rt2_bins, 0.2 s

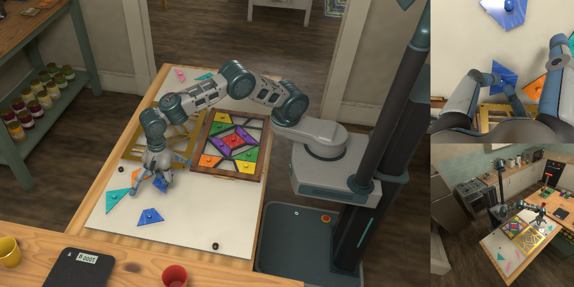R 612 277 906, 0 0 -100, 76 -65 0, 12, tips 0 -16 156, 114 0 146, 0 15 157, -115 0 146. Base. Camera 242 1056 1894, 16 -70 -70, -98 -22 0

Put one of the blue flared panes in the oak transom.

0 115 102 140 128 128 159 255 128 128 128 125 128 130 128 128 128 131 128 130 128 128 128
